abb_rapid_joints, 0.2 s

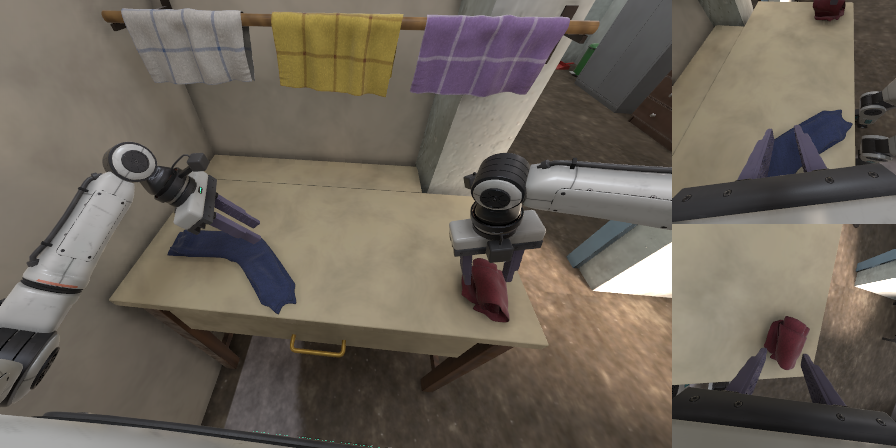R joints 91 43 -106 105 77 -92 -116, 443 -278 872, 0 -34 -94, 0 -94 34, 64. L joints 28 39 -13 94 72 -92 -50, 509 240 880, 19 -53 -83, -94 -33 0, 38. Torso joints 372. Base. Head 6 49. Camera 148 8 1338, 66 7 -75, 10 -100 0
T_ROB_R: MoveAbsJ [91.0,42.8,-106.2,104.9,77.4,-92.4,-116.4], vmax, fine, tool0;
T_ROB_R: g_MoveTo 63.6;
T_ROB_L: MoveAbsJ [28.2,38.5,-12.7,94.3,72.1,-92.1,-50.4], vmax, fine, tool0;
T_ROB_L: g_MoveTo 38.1;
Set_torso [372.0];
Set_base [0.0,0.0,0.0];
Set_head [5.7,48.7];

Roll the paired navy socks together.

T_ROB_R: MoveAbsJ [91.2,50.8,-103.4,106.3,80.6,-87.5,-123.3], vmax, fine, tool0;
T_ROB_R: g_MoveTo 66.1;
Set_base [0.1,0.0,0.0];
